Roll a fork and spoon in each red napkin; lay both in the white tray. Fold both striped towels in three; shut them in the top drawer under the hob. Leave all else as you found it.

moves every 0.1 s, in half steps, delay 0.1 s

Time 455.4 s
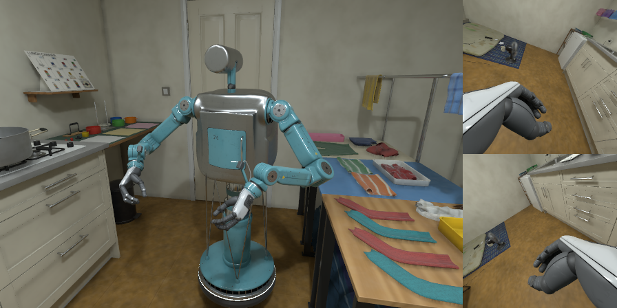C517 R410613474566552446425538445018t515530624i521563625m504564625e391589586 L485613436417552521499462592018t515469624i521436625m504437625e586595487

B499486418
B499486419
L501498502 B499487421
B499487423
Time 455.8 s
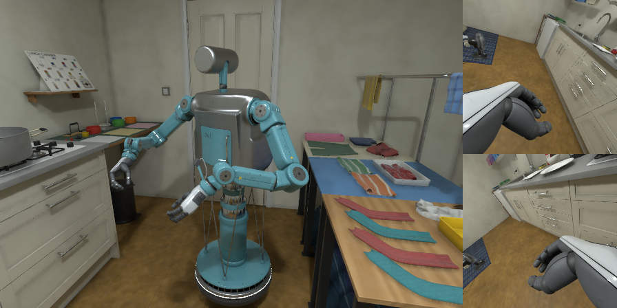C517 R384613505550552431414538466018t515530624i521563625m504564625e393589619 L446613450425552541523462590018t515469624i521436625m504437625e557595473

B499487425
B499488426
B499488428
B499488430
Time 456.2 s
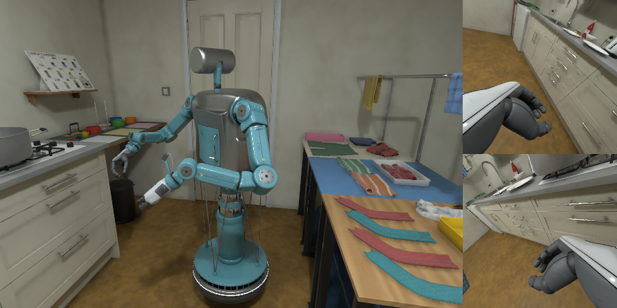C517 R367613540533552421408538487018t515530624i521563625m504564625e403589648 L415613472437552558543462582018t515469624i521436625m504437625e528594468

B499489433
B500489435
B500489438
B499490440
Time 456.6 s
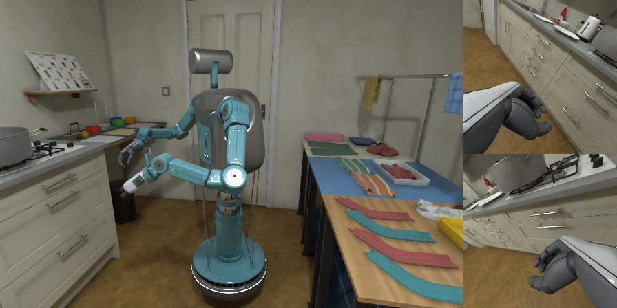C517 R359613573515552416408538507018t515530624i521563625m504564625e417589672 L392613496450552570560462571018t515469624i521436625m504437625e502595469

B499491443
B500491446
B500491449
B500492451
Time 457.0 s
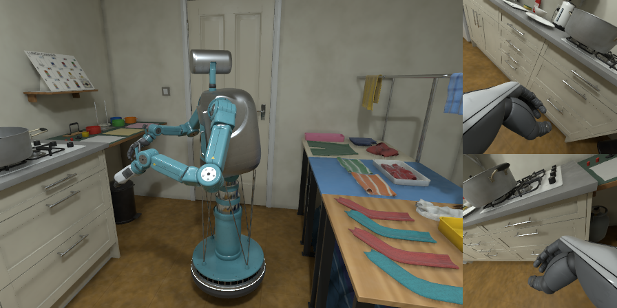C517 R359613602500552414411538523018t515530624i521563625m504564625e433589689 L377613521464552577571462559018t515469624i521436625m504437625e480594474

B500492454
B499493458
B499493462
B500494465
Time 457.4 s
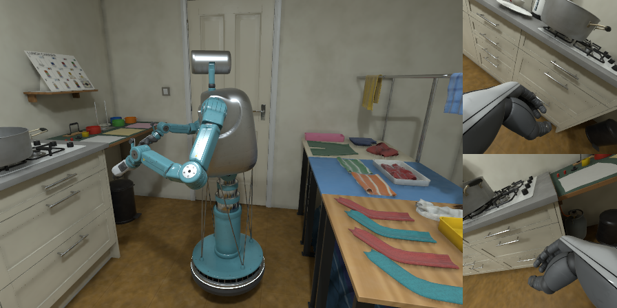C517 R362613626488552415415538536018t515530624i521563625m504564625e448589700 L368613542475552582579462548018t515469624i521436625m504437625e463594481

B500495468
B500495472
B500496476
B500497479
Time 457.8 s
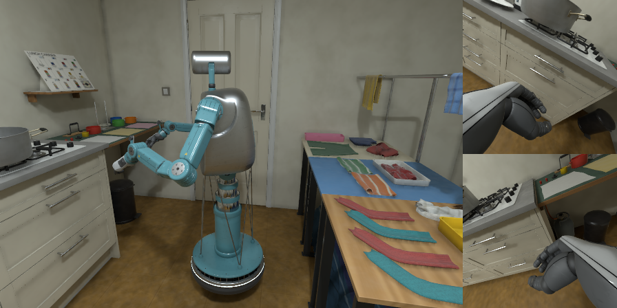C517 R366613641479552417419538544018t515530624i521563625m504564625e459589707 L364613558483552584583462540018t515469624i521436625m504437625e453595488

B500497482
B500497486
B500498490
B500499494
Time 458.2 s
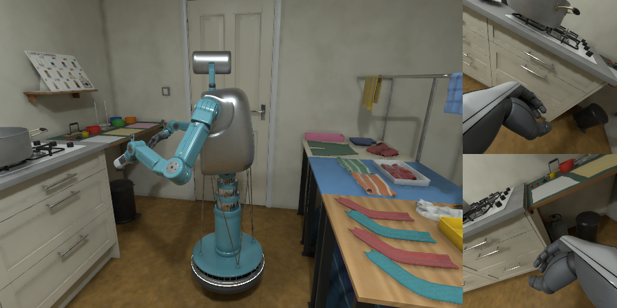C517 R369613649475552418421538548018t515530624i521563625m504564625e465589710 L362613566488552585585462536018t515469624i521436625m504437625e447595492

hold
hold
E501500
E512502
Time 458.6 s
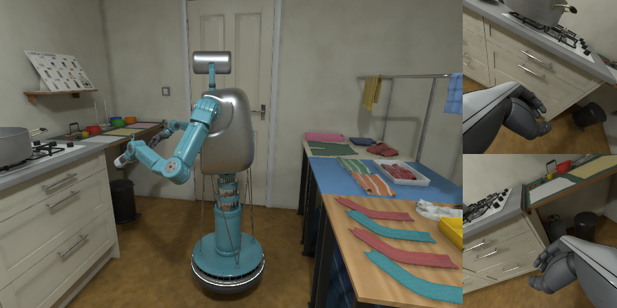C517 R369613652474552419422538550018t515530624i521563625m504564625e467589711 L362613568489552585586462534018t515469624i521436625m504437625e446595493

E533506
E561511
E590516
E616521
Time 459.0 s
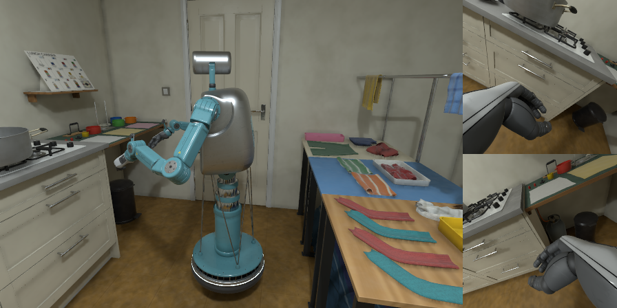C517 R369613652474552419422538550018t515530624i521563625m504564625e467589711 L362613568489552585586462534018t515469624i521436625m504437625e446595493

E638525
E653528
E662529
E663529
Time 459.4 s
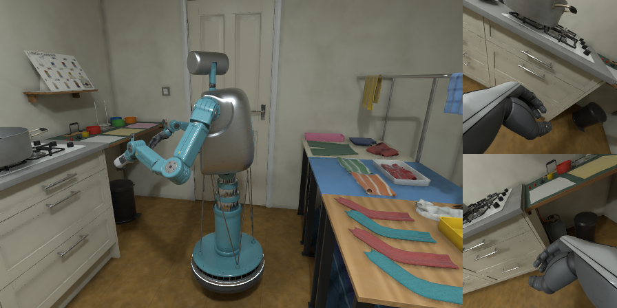C517 R369613652474552419422538550018t515530624i521563625m504564625e467589711 L362613568489552585586462534018t515469624i521436625m504437625e446595493

E657528
E644525
E624522
E599518
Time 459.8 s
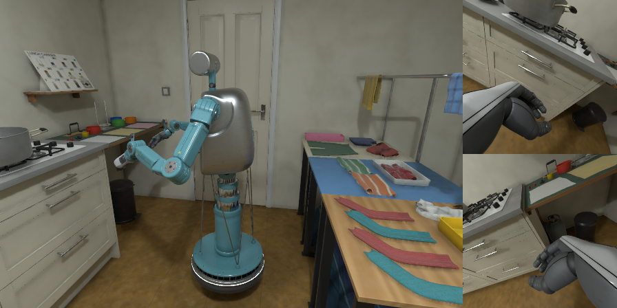C517 R369613652474552419422538550018t515530624i521563625m504564625e467589711 L362613568489552585586462534018t515469624i521436625m504437625e446595493

E568512
E538507
hold
hold
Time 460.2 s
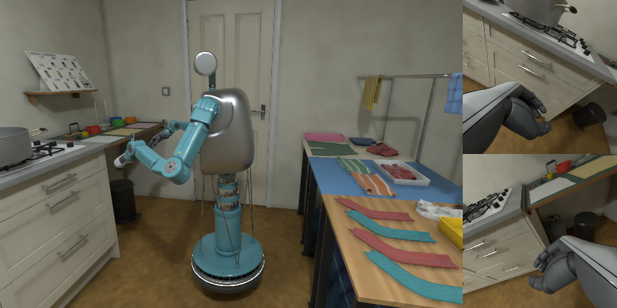C517 R369613652474552419422538550018t515530624i521563625m504564625e467589711 L362613568489552585586462534018t515469624i521436625m504437625e446595493

hold
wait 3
B501501499
B507508496
B515520491
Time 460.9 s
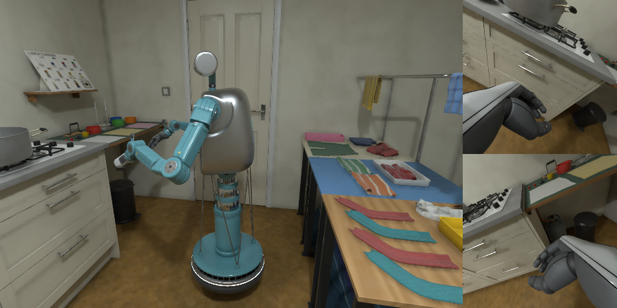C517 R369613652473552419422538550018t515530624i521563625m504564625e467589711 L361613569489552585586462534018t515469624i521436625m504437625e445595492

B524532486
B531540482
B535543481
B534543481
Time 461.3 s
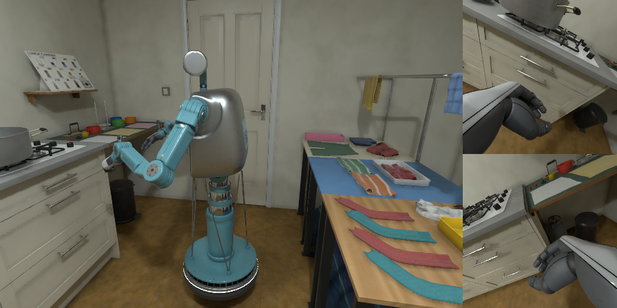C517 R361613645470552420424538553018t515530624i521563625m504564625e460589700 L350613562492552585587462531018t515469624i521436625m504437625e431595483

B531539482
B525531485
B516520491
B506509496
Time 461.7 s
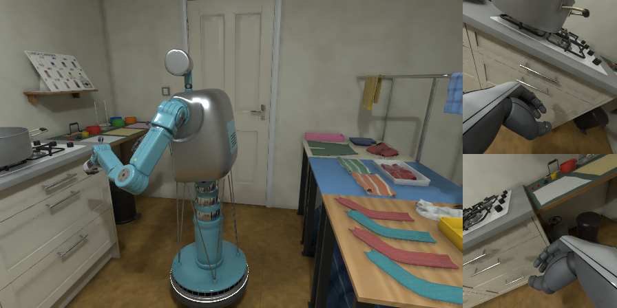C517 R347613636466552422427538557018t515530624i521563625m504564625e451589686 L331613554498552586589462526018t515469624i521436625m504437625e409594471

hold
hold
hold
hold
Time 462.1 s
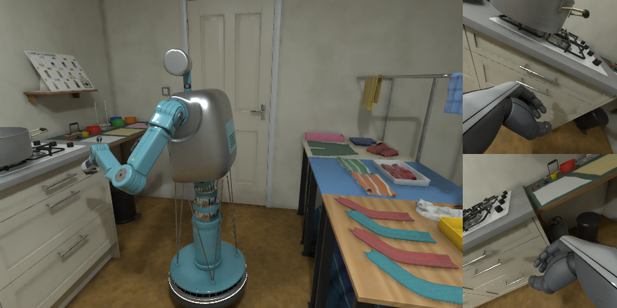C517 R347613636465552422427538557018t515530624i521563625m504564625e450589685 L331613554498552585589462525018t515469624i521436625m504437625e406594469

hold
hold
hold
R500504500 L500504500
R500518500e501528490 L500518500e505528512
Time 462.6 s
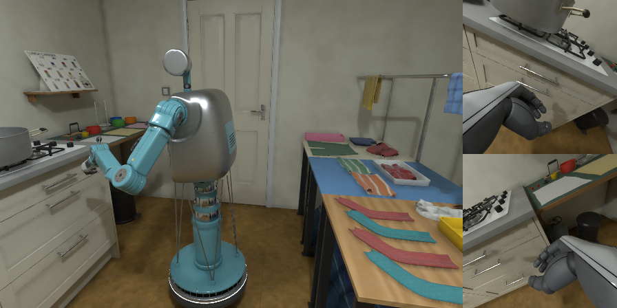C517 R347613636466552422427538557018t515530624i521563625m504564625e450589685 L331613554498552586589462525018t515469624i521436625m504437625e407594469

R500536500e501556482 L500536500e509556519
R498550500500500498500e501570480 L498550500500500498500e511570521
R498554500e501570480 L498554500e511568521
R500552500e503564484 L500552500e511564517
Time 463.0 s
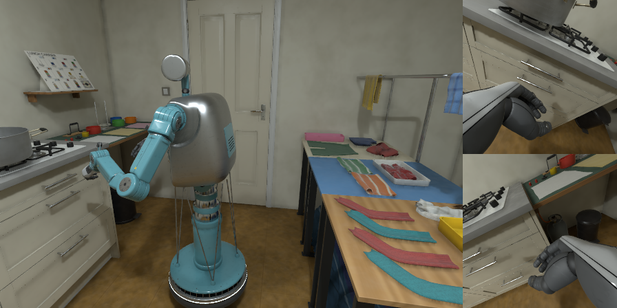C517 R347621636466552422428539557018t515530624i521563625m504564625e450598682 L330622554498552585589461525018t515469624i521436625m504437625e408604473

R502546500e503558488 L500544500e507558513
R500538500e501554490 L500538500e503554512
R500534498e499556488 L502534500e505554512
R500524500500500502500e497554490 L500526500e501554514
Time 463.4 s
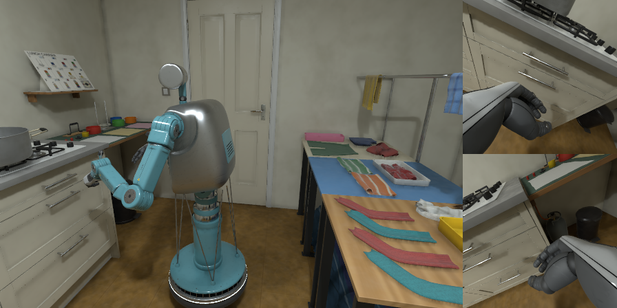C517 R347631636466552422428539557018t515530624i521563625m504564625e450611679 L331631553498552585589461525018t515469624i521436625m504437625e410617476

Re499536490 L500510502500500502500e501536514
R500500500 Le501514508
L502496500
hold
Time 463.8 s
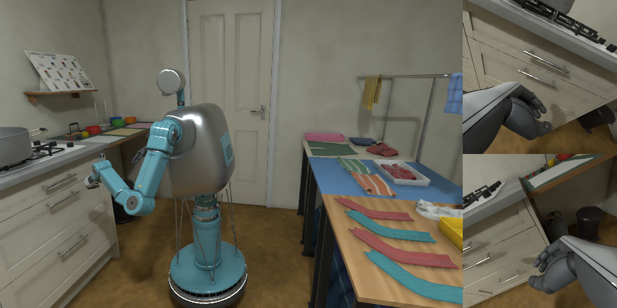C517 R347633636465552422427538557018t515530624i521563625m504564625e450619677 L331633554498552585589462525018t515469624i521436625m504437625e410624478

hold
hold
R502496500504498500500t500494500i500506500m500506500 L500500498498500504500t500506500i500494500m500494500
R502490498508496501500t500489500i500511500m500511500 L498500498493502510500t500511500i500489500m500489500
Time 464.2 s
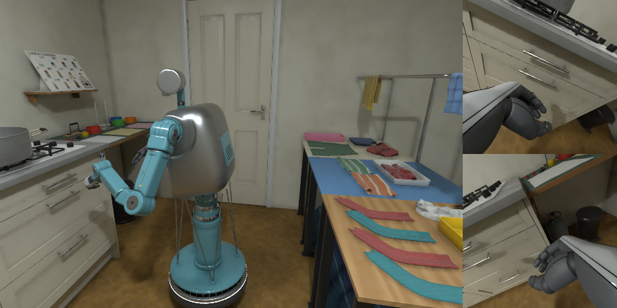C517 R347633636466552422427538557018t515530624i521563625m504564625e450619677 L331633554498552585589462525018t515470624i521436625m504436625e410624478

R502484496512492501500 L496498498489504515500
R502480496514490501500 L496496498485504519500
R504474494518488499500 L494494498482506523500
R504470494520488499500 L490494495480506525500
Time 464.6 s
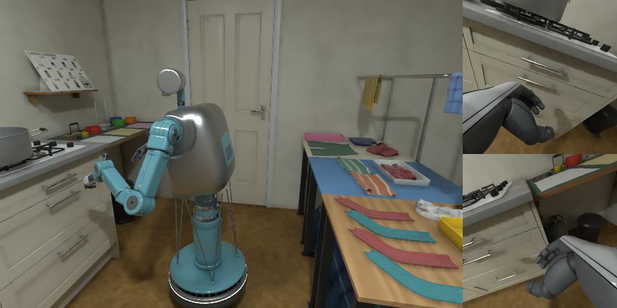C517 R348629635470559425424532556039t515520624i521574625m504574625e448617679 L330633553493559580594476526039t515480624i521426625m504426625e411624477

R504468494522486502500 L488494495480506527500
R505470492522486502500 L488494497480506527500
R505468492520486501500 L486494499480506527500
R505468490520486499500 L482494499480506527500
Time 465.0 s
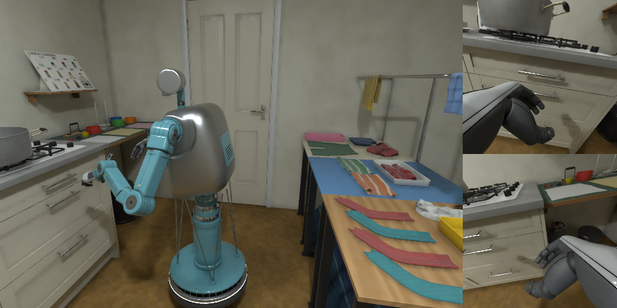C517 R349623634476570433418523553040t515519624i521574625m504574625e443613682 L327632552484568571597498523040t515480624i521426625m504426625e410623477

R505466490520486499500 L482494501480506527500
R505466490522486502500 L480494501480506527500
R507466490522488502500 L480494501480506527500
R507466490520488501500 L480494499480504527500
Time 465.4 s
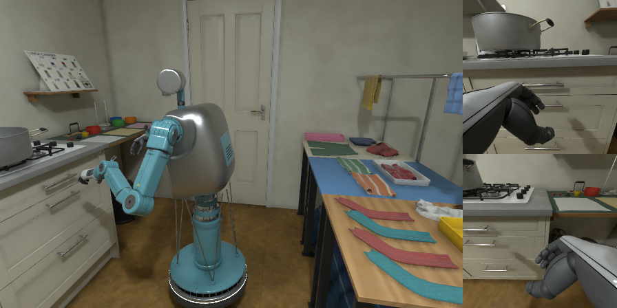C517 R350616632482580443413515547040t515519624i521574625m504574625e436609684 L323631551473574562596520518040t515480624i521426625m504426625e409623477

R505464488520486501500 L478496500480506527500
R505464488522486500500 L478496502480506527500
R505464488522488500500 L476494500480506527500
R507462486522490500500 L476494502480506527500
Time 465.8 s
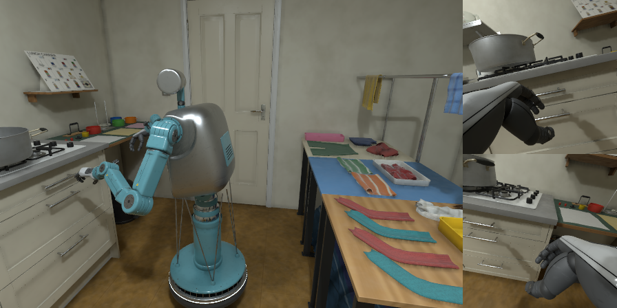C517 R352609630486588455409507541040t515519624i521574625m504575625e428605685 L317630551461576552591541509040t515480624i521426625m504426625e408623478

R507462486522490500500 L476494502480504527500
R505462486522490500500 L476496502480502527500
R505462484522490500500 L474494504482498527500
R507460484522490500500e450456495 L472494504484494529500
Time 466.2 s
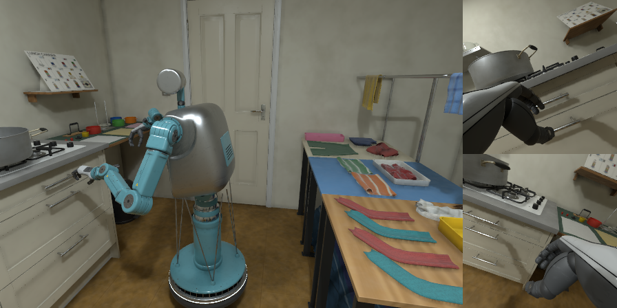C517 R353601628489594469406501535040t515519624i521574625m504575625e418599683 L311628551447574542581559499040t515480624i521426625m504426625e407624480

R507460484522490500500e454442501 L468496504484492529500
R507458484524490500500e456436501 L466496506484490529500
R505458482522490500500e456436495 L459494507486490529500
R505458482522490500500e458436493 L459496507486490527500
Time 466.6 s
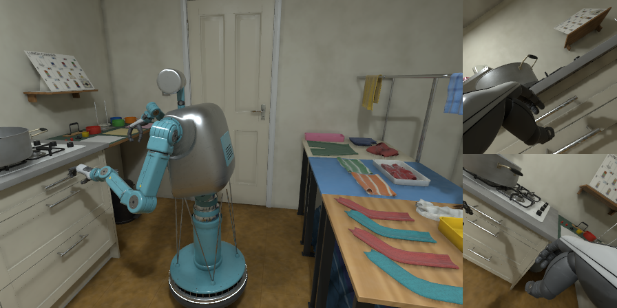C517 R355593625491598485404495528040t515519624i521574625m504575625e408588683 L304626552430565530567574496040t515480624i521426625m504426625e408628489

R505462484520490499500e465436492 L459496507486490525500e500514562
R505464484518492501500e472440492 L463494507486492523500e496508558
R505472488514494501500e478452492 L472496504489494519500e497506546
R505480490510496499500e486464495 L480498505493496514500e498504534
